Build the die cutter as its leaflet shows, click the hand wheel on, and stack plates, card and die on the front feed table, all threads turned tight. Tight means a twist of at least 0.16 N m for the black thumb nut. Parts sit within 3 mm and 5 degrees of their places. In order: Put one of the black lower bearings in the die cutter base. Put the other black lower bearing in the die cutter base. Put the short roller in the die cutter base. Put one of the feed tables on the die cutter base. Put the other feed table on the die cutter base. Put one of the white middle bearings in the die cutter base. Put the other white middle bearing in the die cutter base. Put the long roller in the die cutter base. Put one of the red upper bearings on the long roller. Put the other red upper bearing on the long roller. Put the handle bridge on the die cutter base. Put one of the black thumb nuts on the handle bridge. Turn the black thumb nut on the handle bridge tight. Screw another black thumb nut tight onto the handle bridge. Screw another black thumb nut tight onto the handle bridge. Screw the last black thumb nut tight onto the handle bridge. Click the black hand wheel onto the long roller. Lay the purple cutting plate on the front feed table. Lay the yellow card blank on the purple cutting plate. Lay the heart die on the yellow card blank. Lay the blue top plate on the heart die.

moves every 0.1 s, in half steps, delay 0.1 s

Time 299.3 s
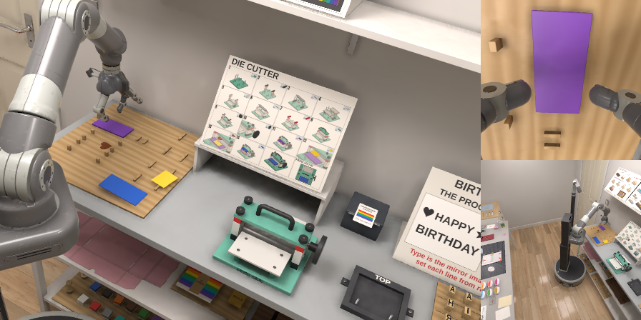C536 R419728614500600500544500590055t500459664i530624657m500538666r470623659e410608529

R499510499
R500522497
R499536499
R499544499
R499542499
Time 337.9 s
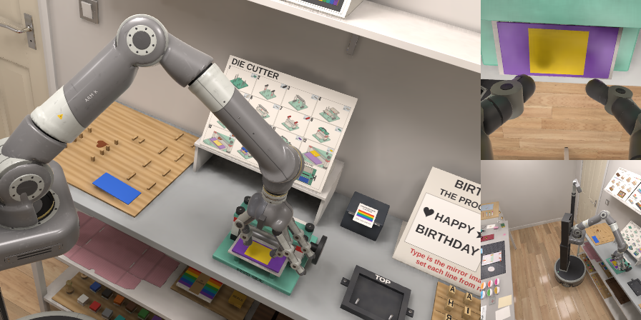C536 R546715459501600501589499455052t500461676i530625657m500536678r470622660e464595483

R488484513501494501500t500512500m500488500
R474466525500488500500t500512500m500488500
R456446541500480500500t500502499m500497499r500503497
R444432551499474501500t500505499i500497503m500492498r500501499
R439426556499472501500t500501500i500499500m500499500r500504496
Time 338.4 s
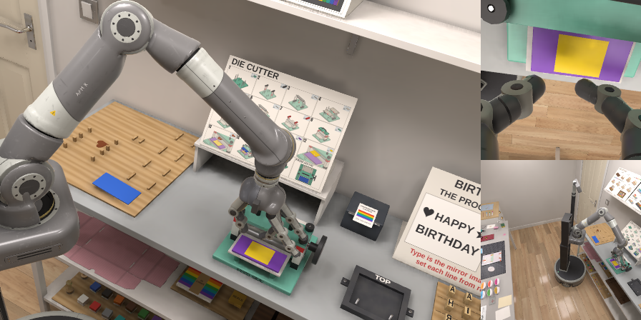C536 R535701470501600501596499471028t500472675i530624658m500523677r470620661e452585483

R438426557499472501500t500504499i500499501m500494499r500503497
R435428560499470501500t500505499i500495505m500494498r500499501
R431436564500470503500t500499500i500502499m500500501r500505496
R427446569500470503500t500502500i500499501m500498500r500504496
R423460573499468501500t500500501i500504496m500504502r500506495
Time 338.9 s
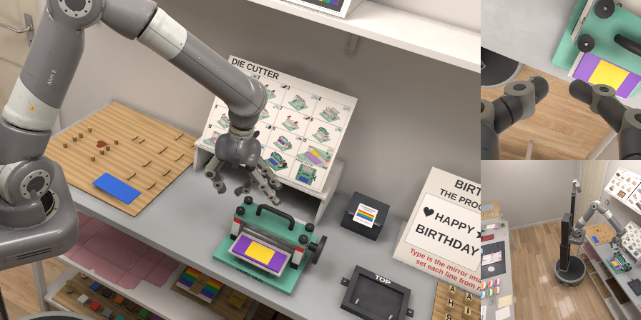C536 R518685485501600501600499497022t500475675i530623659m500520677r470621660e429573475

R420472576499468501500t500501500i500501499m500498499r500503497
R419484577500470503500t500500501i500502498m500503501
R417496579499470504500r500504496
R416502578500470503500
R417504579500472503500
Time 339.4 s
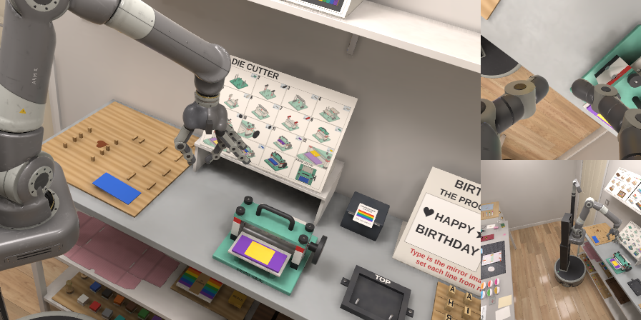C536 R496681507500600501596499526024t500475676i530624657m500522678r470621661e417568466

R416506578499472501500
R417506579500472500500
R416506578501470501500
R417504576500470503500
R419506577501472501500
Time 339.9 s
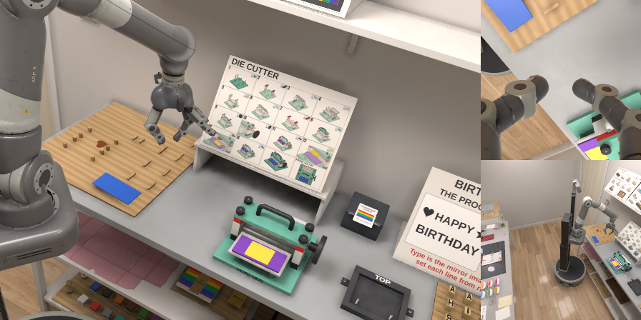C536 R473683529500600500585500552024t500475676i530625657m500522678r470621661e412567466

R417506579501472501500e484502526
R416506578500472500500
R416508578500470500500
R420516576501470501500
R422526575501470501500
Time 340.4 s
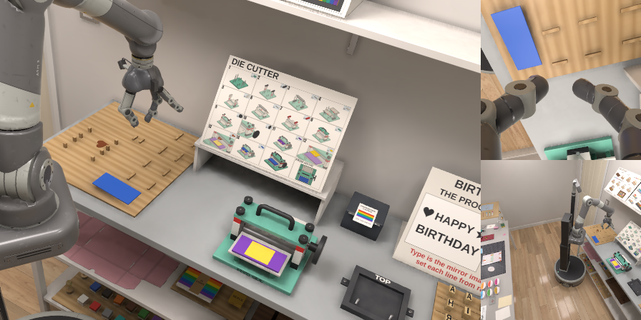C536 R450686552500600499567500574024t500475676i530625657m500522678r470621661e408569476

R423540573501470501500
R426552570501470501500
R433562563501470501500
R437570559501470501500
R441576557503470500500e482536568
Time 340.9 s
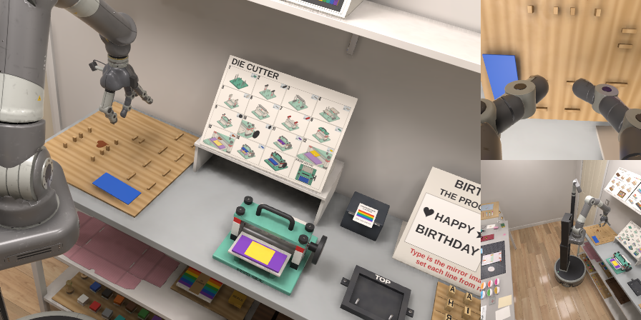C536 R430701571500600499542501591024t500475676i530625657m500522678r470621661e405576494

R442580556503472500500
R445580553503472500500
R451576550503474500500
R459562541503478500500
R471542528501484501500
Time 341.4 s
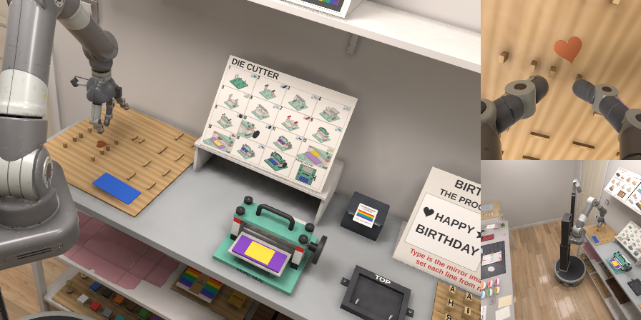C536 R415722585500600499518501598024t500475676i530625657m500522678r470621661e401588512

R486522515501492501500
hold
R500500500503500500500
hold
hold
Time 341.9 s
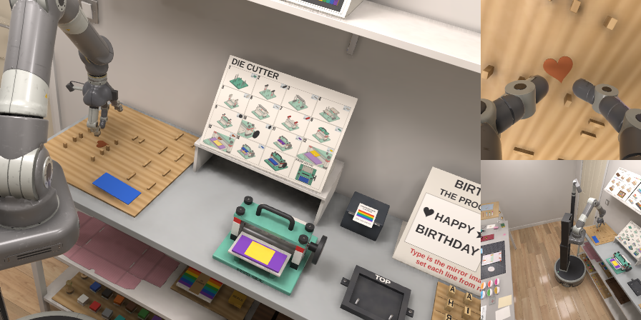C536 R413725587500600499514501599024t500475676i530625657m500522678r470621661e401590514

R503516497
R503534497
R501548499
R501550499503498500500
R500538497
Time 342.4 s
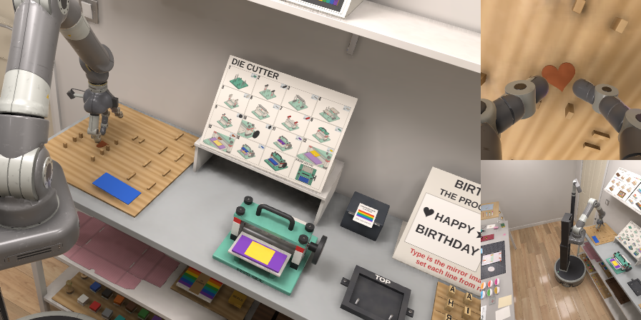C536 R413735586500600500513500599024t500475676i530625657m500522678r470621661e402594518

R499522499
R500510500500500500500
hold
hold
Rt500504500m500496500r500504496
Rt500505500m500495500
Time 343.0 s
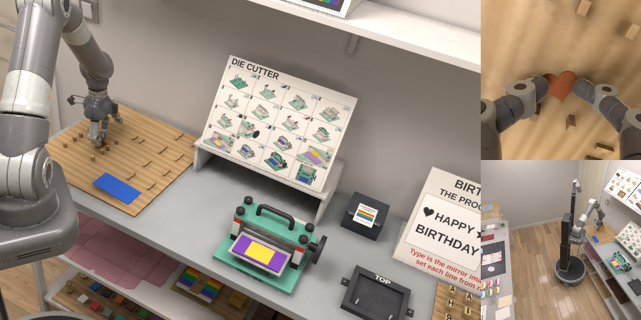C536 R413737586500600500513500599024t500475676i530625657m500522678r470621661e402596520

Rm500495500
Rt500505500m500495500
Rt500506500m500495500
Rt500503500m500498500
Rt500504498i500499501m500495498r500504497
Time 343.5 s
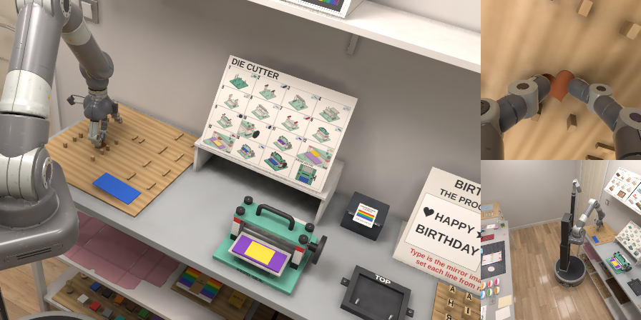C536 R413737586500600500514500599017t500477677i530625657m500517679r470620661e402596520

Rt500507497i500493506m500491496r500499500
Rr500495504
Ri500492506r500492506
Ri500492506r500492506
Ri500492506r500492506
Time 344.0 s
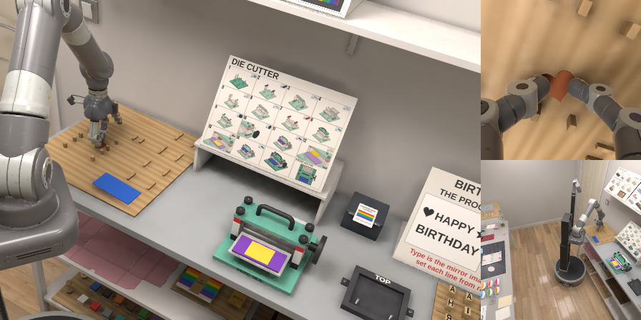C536 R413737586500600500514500599017t500477676i530616664m500517678r470614665e402596520

Ri500492505r500492505
Ri500492505r500492505
R501500501i500492505
R501494501i500492505r500494503
R501490501i500492504
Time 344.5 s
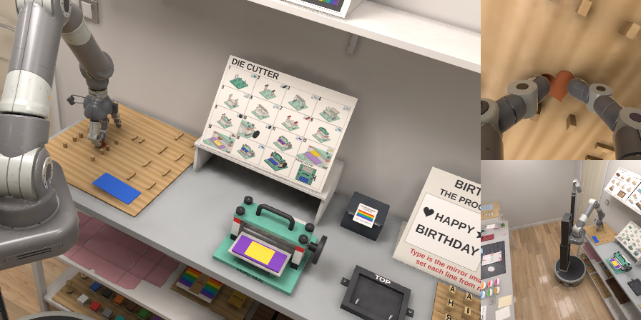C536 R413737586500600500513500599017t500477676i530604672m500517679r470604672e402595519

R500486500i500495502r500495502
R499478499500504500500i500497501r500495502
R500464500500508500500
R500434500500514500500
R501410496500522500500
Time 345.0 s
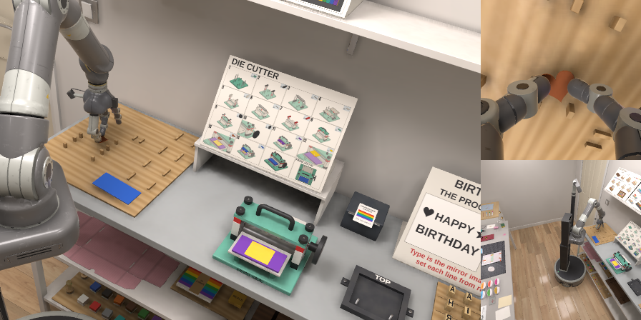C536 R413724587500600501522499598017t500477676i530598674m500517679r470597675e401591514

R508398488500528500500e486456445
R516402474499530501500
R531424452497534500500
R547448429499536499500
R557470416500534500500
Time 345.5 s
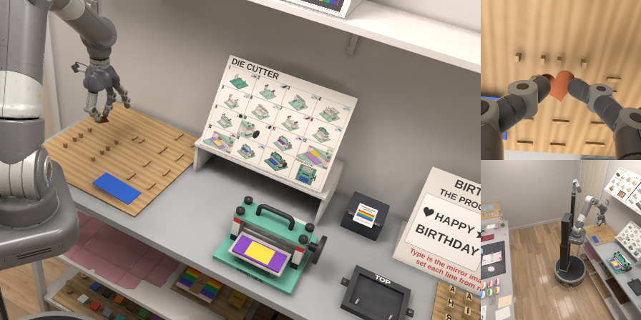C536 R420704576500600501549499587017t500477676i530598674m500517679r470597675e400578497

R560486410497530500500
R561498409497528500500
R561502409497528500500
R561500409497528500500
R560500410499528499500
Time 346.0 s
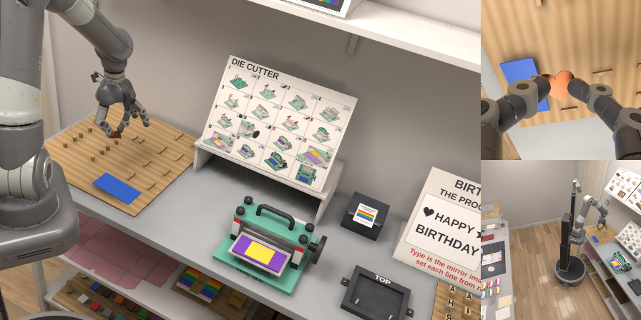C536 R436702551500600501571500570017t500477676i530598674m500517679r470597675e406570480

R560500410499528499500
R561500409499526499500
R561500412499526501500
R561500412499528501500
R564500415499528499500
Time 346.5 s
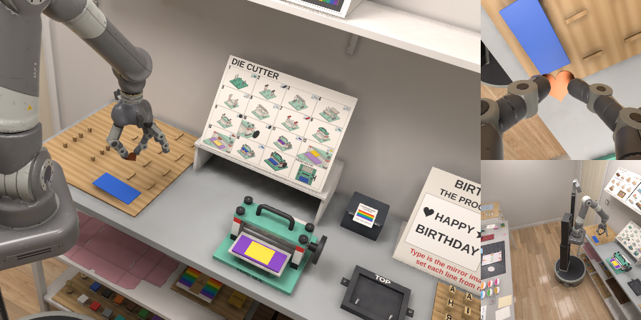C536 R453702526499600501587500549017t500477676i530598674m500517679r470597675e410567466

R567500417499528499500
R573500420499528499500
R578500425497528500500
R581500431497528500500
R586500438499528499500e518506528
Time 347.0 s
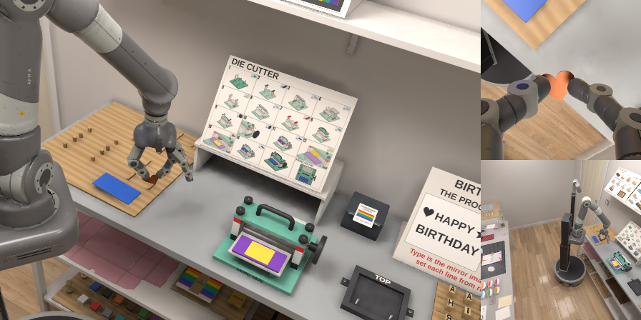C536 R473702504499600501597501523017t500477676i530598674m500517679r470597675e413567462

R592500441499526499500
R593500445499526499500
R595500446499528499500
R595500446499528499500
R595500446499528499500
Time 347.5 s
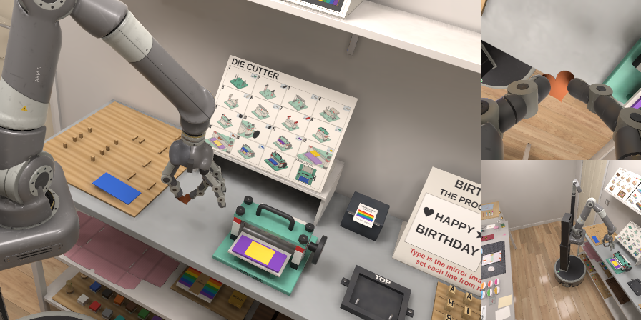C536 R499702487499600500600501497017t500477676i530598674m500517679r470597675e424571474

R593500448500528497500
R593500448500526497500
R593500448500526497500
R593500448499528499500
R595504449499530499500e573546525
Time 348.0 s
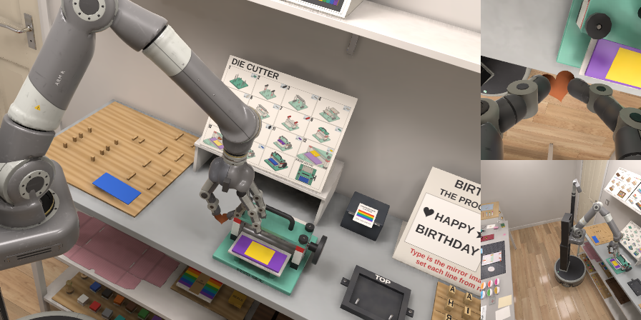C536 R528703471499600500594501467017t500477676i530598674m500517679r470597675e443580482

R595518455500532497500e577554523
R591534465500534497500
R574554482500534497500
R557570501500530497500
R533562512500522497500
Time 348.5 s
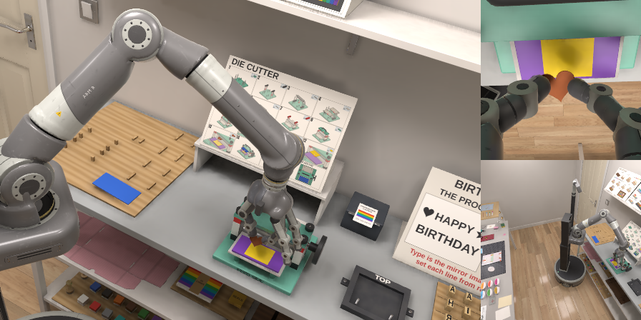C536 R547714465499600500581501442017t500477676i530598674m500517679r470597675e464598488

R513542512500514497500
R500518508
hold
R499500501501500499500
R500500500
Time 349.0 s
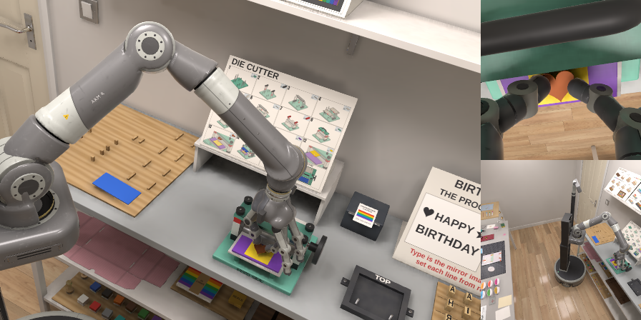C536 R549720466500600500578500437017t500477676i530598674m500517679r470597675e467601490

hold
R501506499500502500500
R500512497500504500500
R500512497
R499508499500502500500r500501500
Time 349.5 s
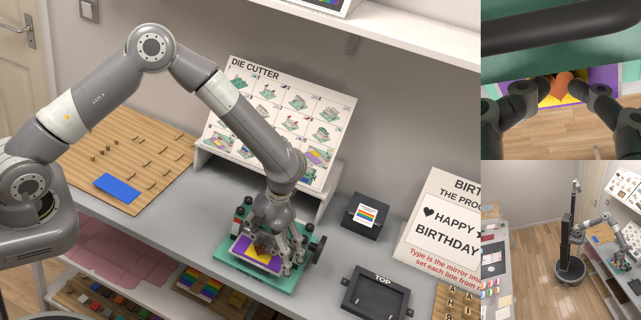C536 R549722466500600500576500435017t500477676i530598674m500517679r470597675e468602490

Rt500505498i500506497m500495497r500507497
R500502500t500501499i500516491m500501499r500516491
Rt500498500i500521487m500505500r500516490
Rt500498500i500519487m500505500r500516489
Ri500513490r500514489
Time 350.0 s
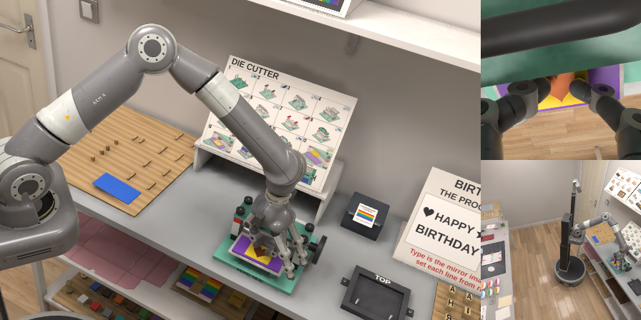C536 R549723466500600500576500435021t500476676i530618663m500521678r470614665e468603490

hold
Rr500506495
R500498500
R497484497
R496470493
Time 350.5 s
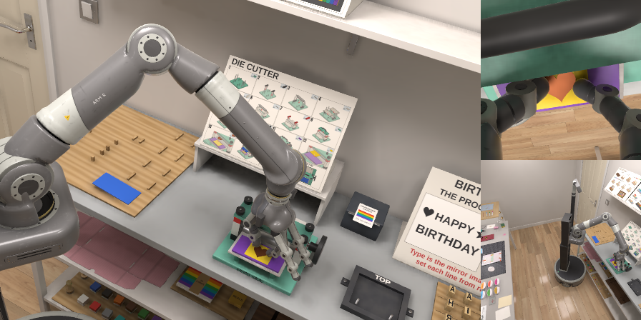C536 R549721465500600500576500435024t500476676i530624658m500523678r470625657e467602490

R494464489
R495466487
R498480493
hold
R500500500
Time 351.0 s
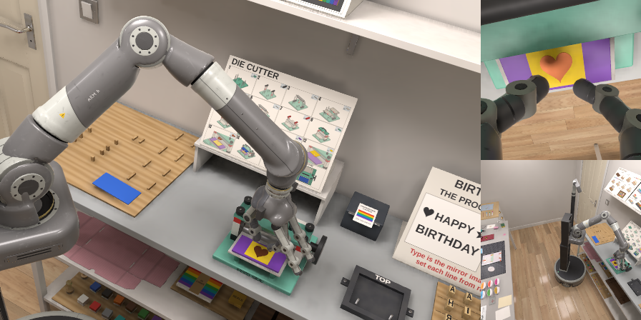C536 R548714463500600500576500435024t500476676i530624658m500523678r470625657e465598488

hold
R497500500
R486498503500504500500
R472494509500508500500
R447492519499516501500e460480522
R433494525499522501500e449476528
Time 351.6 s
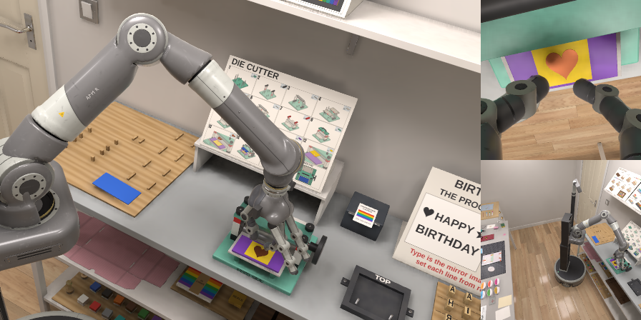C536 R544714465500600500573500431024t500476676i530624658m500523678r470625657e459595490

R443500520499520501500
R464504512499512501500
R483504503
hold
R499500501
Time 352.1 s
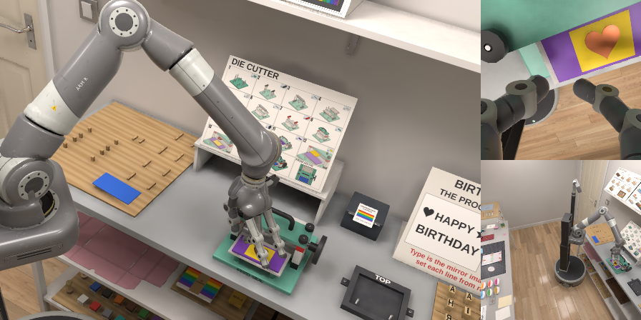C536 R532714469500600499564499423024t500476676i530624658m500523678r470625657e453592494

hold
R500500500500502500500
hold
Rt500496501m500503501
Rt500480506m500519505
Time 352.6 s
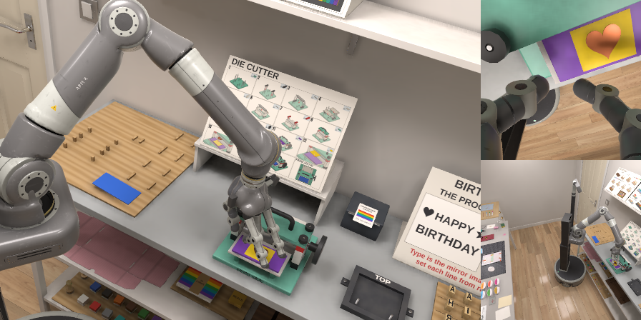C536 R532714469499600499563500422024t500476676i530624658m500523678r470625657e453592494

Rt500456506m500543505
Rt500440500m500556500
Rt500448495m500548496
Rt500467493m500530494
hold
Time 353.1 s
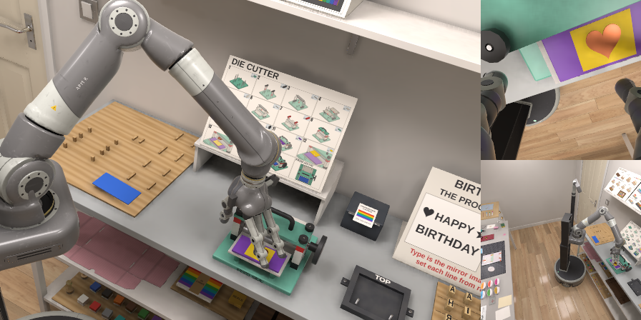C536 R532714469499600499563500422142t500417680i530624658m500582681r470625657e453592494

Rt500494497
hold
R493500504500502500500t500506499m500492500
R479500513500506500500t500511500m500489500
R457498525499514501500t500511500m500489500
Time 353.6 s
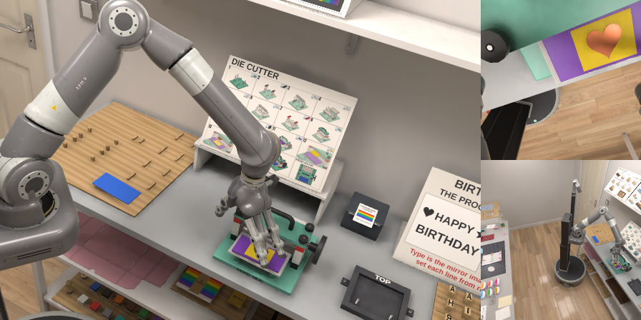C536 R531714470499600499562500422150t500412677i530624658m500585679r470625657e451591494

R431498542499524501500t500509499m500490499
R413500555500532503500t500507499m500490499
R406502559499534504500t500507499m500489499
R403506560499534504500t500506500m500488500e420488532
R401508561499536504500t500507500m500487500
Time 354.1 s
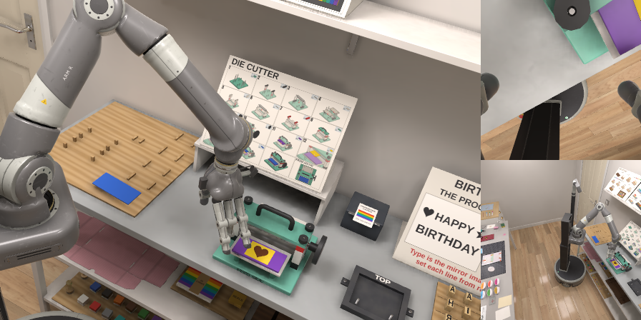C536 R510714483497600499539500408119t500426676i530624658m500568678r470625657e431586502

R401510561499536504500t500507500m500487500
R403514560499536504500t500508500m500488500
R403514560499534504500t500509500m500488499
R403514560499534504500t500509500m500488494
R403516560502534504500t500510500m500488489
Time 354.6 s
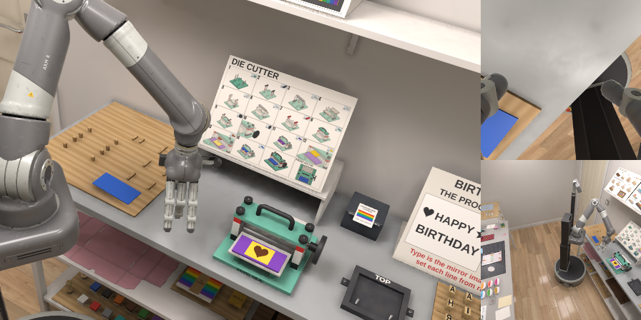C536 R482717501495600499505499400090t500435676i530624658m500549677r470625657e408585508

R404518558502534504500t500510500m500494493
R404518558502536504500t500510500m500496494
R403520560502536504500t500510499m500499497
R407522558502534504500t500511493e417524510
R411524554502532504500t500512488
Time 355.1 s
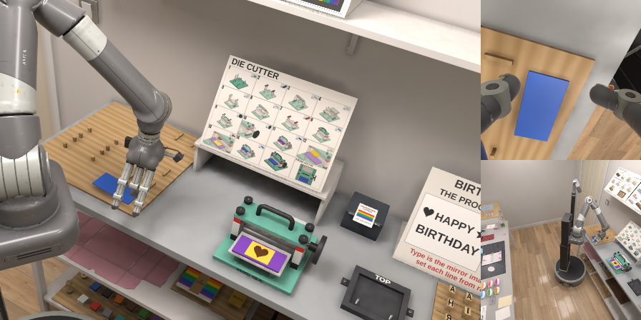C536 R455722518492600502470500405066t500449676i530624658m500538666r470625657e384589510

R428520545502526504500t500504499i500500499m500497499r500499501
R451514528501516501500t500499500i500501499m500501500r500501500
R475508515501508501500t500502495m500501500
R490504505t500503498i500502498m500498500r500499501
Rt500501497i500503497m500501500r500499501
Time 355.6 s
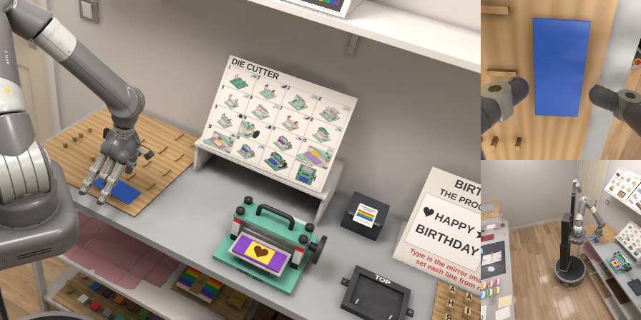C536 R441727527492600504453500412056t500459667i530622659m500538666r470624657e373593510

Rt500501497i500503497r500501499
Ri500504496m500501500
R501506501r500501499
R500516503r500501499
R499528501i500505496
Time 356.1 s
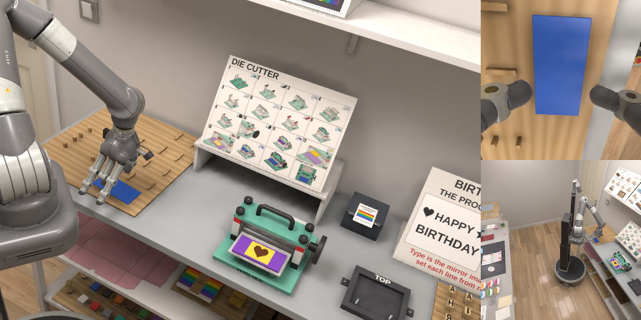C536 R441728527491600505453500412055t500460664i530622660m500539666r470623658e374594512

R497542503t500499500r500502498
R497544503501500501500i500503497
R497534503
R500524500
R499516499
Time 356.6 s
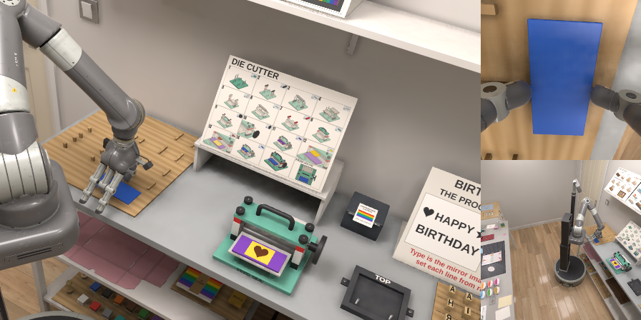C536 R440738528490599505453500412056t500459664i530625657m500539666r470623659e377600519

R499510501
Rm500500501
Rt500503499i500499501m500496500r500501499
Rt500505499i500493506m500493499r500498502
Rr500495504
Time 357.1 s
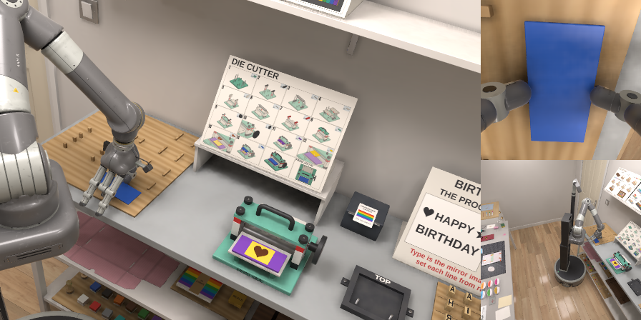C536 R440739528490599505454500411055t500460663i530622659m500538664r470621660e377601519

Rt500504499i500493506r500493505
Ri500492506r500494505
Ri500492506r500497502
R500504500i500492506
R500502500i500492505
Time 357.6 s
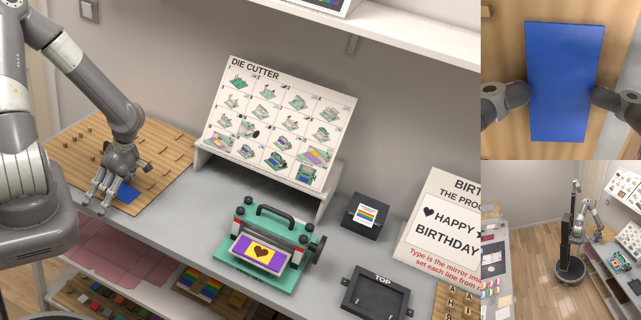C536 R440739528490599505454500411055t500460663i530612667m500538664r470610669e377601519

R500496500
R500492500
R500490500t500504499i500496502m500494499r500504497
R504486501i500495503m500495498r500503498
R509484505499500499500i500494503r500502498
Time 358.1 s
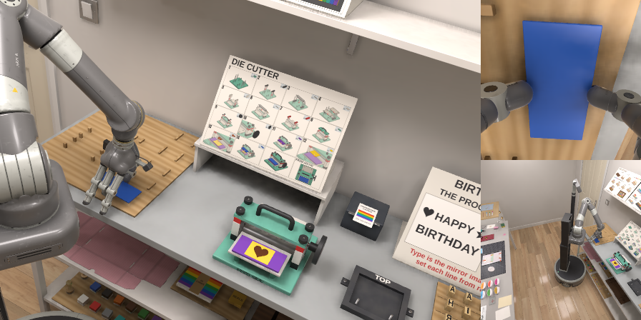C536 R441736528491599505453500412052t500461663i530603673m500536664r470608670e376599518

R522486518498500496500i500495503r500502499
R541490536497502492500t500504498i500496502
R554496545495502490500
R557500545494500492500
R548502537496500493500
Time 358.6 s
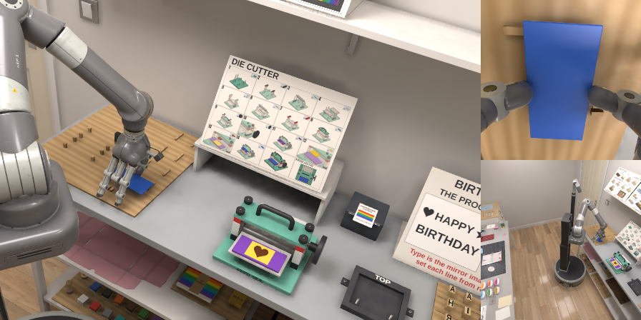C536 R452735537497600501453500412052t500461663i530598675m500536664r470608670e377605523

R532504527
R517506516500500497500
R509510505
R503514500
R500512500501500499500
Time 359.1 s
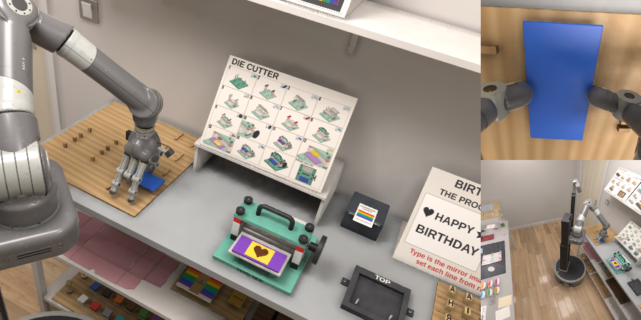C536 R457738541499600500453500412052t500461663i530598675m500536664r470608670e380609527

R499508499
hold
hold
hold
Rt500502500m500497499r500501500
Rt500500501m500499500
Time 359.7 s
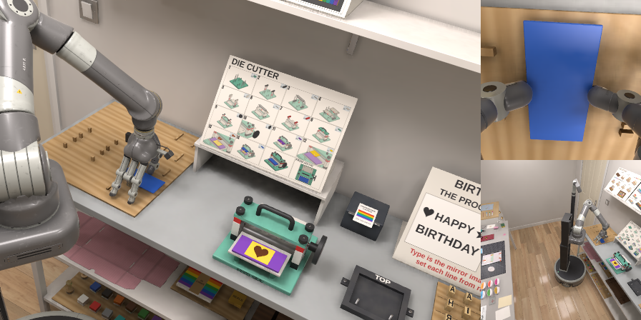C536 R457738541500600500453500412052t500461662i530598675m500536664r470608670e379609527

Rt500499501m500502502
Rt500497505m500503505r500500501
Rr500498502
Rr500498501
R500502500t500499501r500499500
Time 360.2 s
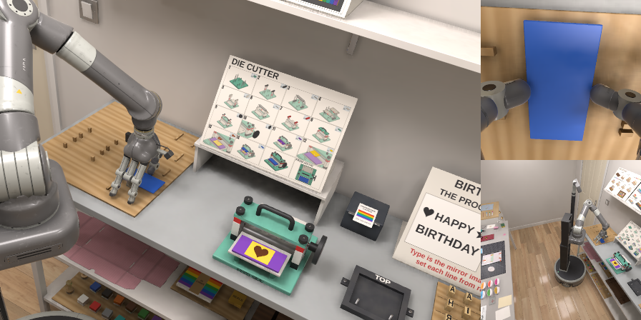C536 R457738541500600500453500412058t500457667i530598675m500539669r470607671e379609527

Rm500500501r500502499
R500496500t500501499
R500484500
R500474500500492500500t500501499
R500468497500478500500i500512493r500507495
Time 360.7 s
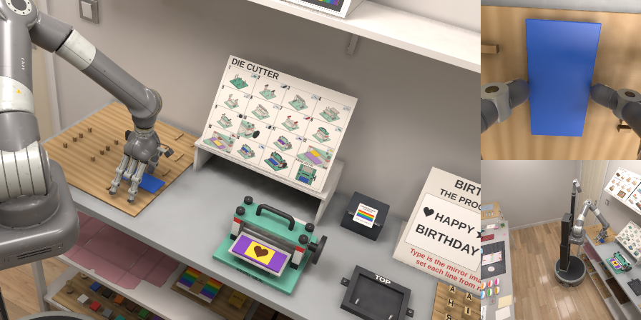C536 R457735541500600500455500411058t500458667i530598675m500540670r470609670e379607525

R500476497500472500500t500499500i500516490m500501499r500509493
R500490500500476500500i500516490r500512491
R499500501499486501500i500514490m500501500r500509492
R500502500499494501500i500511492r500509492
Ri500509493r500508493
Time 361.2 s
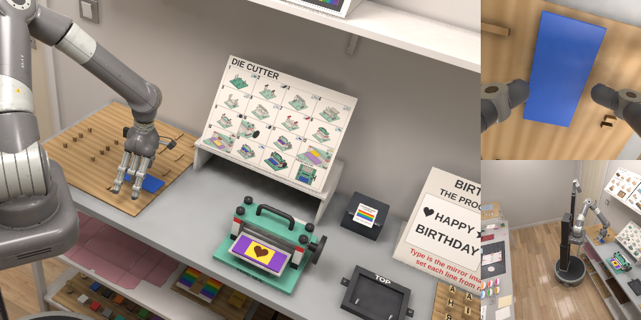C536 R457732541499600500472500404060t500458666i530619662m500541669r470618663e381603522

R500500500r500507494
Rr500503497
Rr500503497
Ri500501499
Rt500493505m500507504
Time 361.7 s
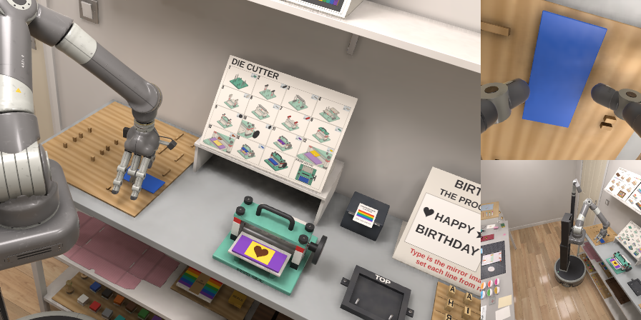C536 R457732541499600500472500404060t500457667i530624658m500541669r470623658e381603522

Rt500477511m500522509
Rt500465512m500535510
Rt500458505m500535506
Rm500529500
hold
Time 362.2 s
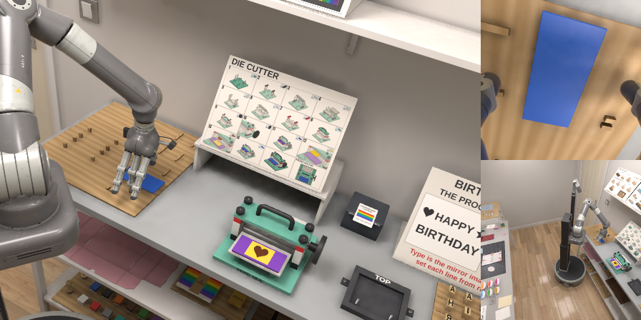C536 R457732541499600500472500404146t500414678i530625657m500583680r470624657e381603522

Rt500492497
Rt500497499
Rt500499499m500499500
R500498500500492500500m500499500e496500499
R500496500500480500500t500501500
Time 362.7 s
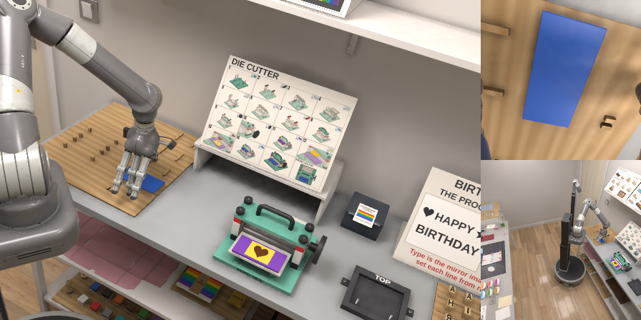C536 R457732541499600500474500403152t500408676i530625657m500589678r470624657e380603522

R499492499500462500500
R499488499500448500500
R497486497500440500500
R497486497500438500500
R497486497500438500500
